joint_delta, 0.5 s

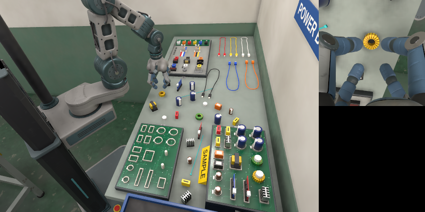R joints 23 -16 -1 145 0 36 -97, 442 -92 884, 0 0 -100, -1 100 0, 47, tips 0 -33 157, 33 0 158, 0 33 158, -33 0 158. Torso joints 581. Base. Camera -80 -801 1531, 42 60 -68, 75 -65 -12

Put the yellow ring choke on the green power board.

R500502620515500365499501t500500500i500500500m500500500r500500500 B500500500
